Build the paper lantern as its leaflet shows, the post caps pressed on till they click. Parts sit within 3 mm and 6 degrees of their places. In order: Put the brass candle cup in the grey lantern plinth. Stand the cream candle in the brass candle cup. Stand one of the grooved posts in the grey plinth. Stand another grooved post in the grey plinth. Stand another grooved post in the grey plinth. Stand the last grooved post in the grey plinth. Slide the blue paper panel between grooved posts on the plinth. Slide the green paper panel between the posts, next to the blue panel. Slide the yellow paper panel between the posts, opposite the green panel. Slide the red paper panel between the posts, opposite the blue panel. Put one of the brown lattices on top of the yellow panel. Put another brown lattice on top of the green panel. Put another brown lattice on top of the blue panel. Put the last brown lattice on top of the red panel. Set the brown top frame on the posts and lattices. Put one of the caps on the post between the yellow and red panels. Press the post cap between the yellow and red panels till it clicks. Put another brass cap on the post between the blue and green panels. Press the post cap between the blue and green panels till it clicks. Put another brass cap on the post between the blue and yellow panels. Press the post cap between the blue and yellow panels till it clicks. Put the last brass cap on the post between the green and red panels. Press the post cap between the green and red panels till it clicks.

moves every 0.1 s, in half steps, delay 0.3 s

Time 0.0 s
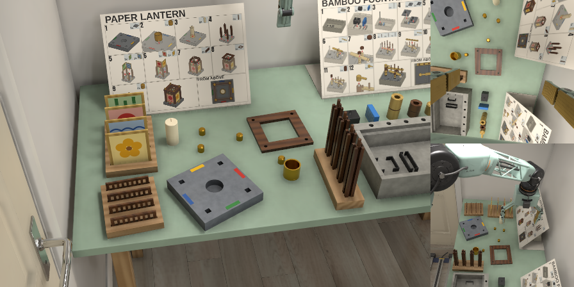C542 R540669572500600500484500599176e618541494

hold
B505500500
B517500500
B533500500
B545500500
B548500500
B543500500
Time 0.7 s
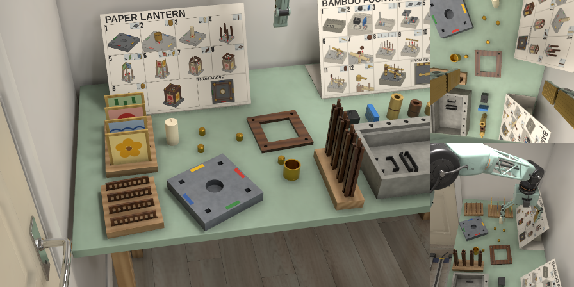C542 R536669571499600500484500599176e616541494

B531500500
B514500500
hold
hold
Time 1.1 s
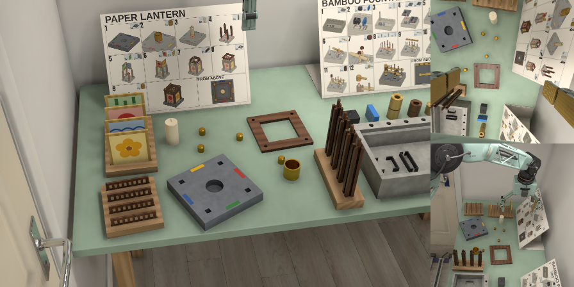C542 R517669568500600500484500599176e597541491

hold
hold
hold
R506506491500502500500
